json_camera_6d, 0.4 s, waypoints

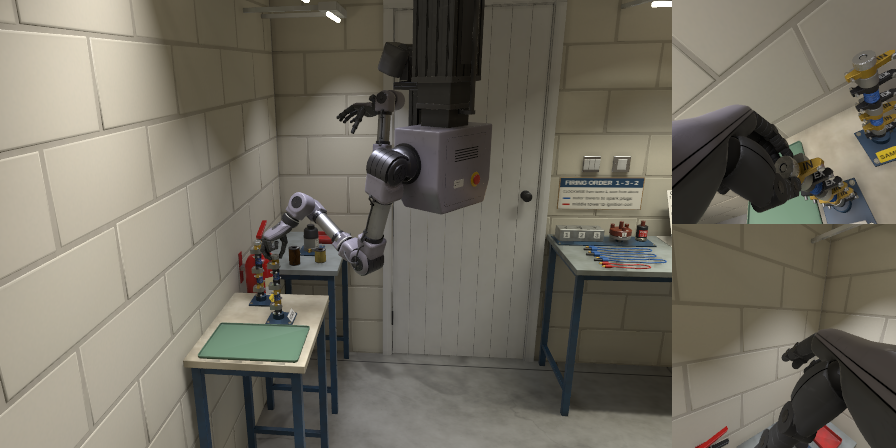R 44 -410 2165, -66 72 21, -43 -59 68, 96, tips 15 -12 123, 26 105 124, 5 106 125, -16 106 122, -40 102 103. L -222 116 1932, 2 96 28, 100 -5 7, 21, tips 17 -30 124, 22 -66 125, 5 -65 125, -11 -40 60, -27 -38 54. Base. Camera 912, -2 -96 -28
{"right": {"position": [0.044, -0.410, 2.165], "rotation": [-0.621, -0.358, -0.697, -0.429, -0.590, 0.685], "gripper": 0.096, "thumb": [0.015, -0.012, 0.123], "index": [0.026, 0.105, 0.124], "middle": [0.005, 0.106, 0.125], "ring": [-0.016, 0.106, 0.122], "little": [-0.040, 0.102, 0.103]}, "left": {"position": [-0.222, 0.116, 1.932], "rotation": [-0.085, -0.277, 0.957, 0.996, -0.046, 0.075], "gripper": 0.021, "thumb": [0.017, -0.030, 0.124], "index": [0.022, -0.066, 0.125], "middle": [0.005, -0.065, 0.125], "ring": [-0.011, -0.040, 0.060], "little": [-0.027, -0.038, 0.054]}, "base": [0.000, 0.000, 0.000]}

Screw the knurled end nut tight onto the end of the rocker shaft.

{"right": {"position": [0.044, -0.410, 2.165], "rotation": [-0.622, -0.357, -0.697, -0.428, -0.590, 0.684], "gripper": 0.096, "thumb": [0.015, -0.012, 0.123], "index": [0.026, 0.105, 0.124], "middle": [0.005, 0.106, 0.125], "ring": [-0.016, 0.106, 0.122], "little": [-0.040, 0.102, 0.103]}, "left": {"position": [-0.218, 0.116, 1.932], "rotation": [0.169, -0.276, 0.946, 0.985, 0.022, -0.170], "gripper": 0.005, "thumb": [0.017, -0.057, 0.113], "index": [0.020, -0.047, 0.118], "middle": [0.005, -0.047, 0.118], "ring": [-0.011, -0.041, 0.057], "little": [-0.027, -0.039, 0.052]}, "base": [0.000, 0.000, 0.000]}
